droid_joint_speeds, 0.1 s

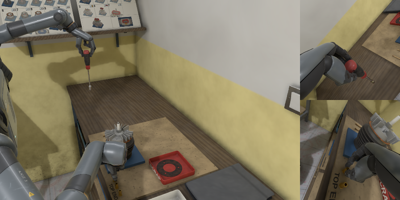R joints 21 65 -49 129 64 -48 -13, 432 -112 39, 0 1 -100, 33 94 1, 0, tips 16 37 123, 24 58 125, 6 44 69, -13 40 61. L joints 111 118 -94 111 113 -67 -6, 499 447 398, 0 0 -100, -94 34 0, 20, tips 16 -28 124, 25 -67 125, 6 -60 123, -14 -43 57. Torso joints 723. Base. Camera 223 -862 738, 40 81 -43, 89 -45 -2

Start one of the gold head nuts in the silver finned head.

[0.18, 0.11, 0.07, 0.06, 0.43, -0.12, -0.30, 1.00, 0.000, 0.000, 0.000, 0.000, 0.000, 0.000, 0.000, 0.000, -0.015, 0.000, 0.000, 0.000, 0.00, 0.00, 0.00, 0.00, 0.00, 0.00, 0.00, 0.95, 0.000, 0.000, 0.000, 0.000, 0.000, 0.000, 0.000, 0.000, 0.000, 0.000, 0.000, 0.000, 0.001, 0.000, 0.000, 0.00]
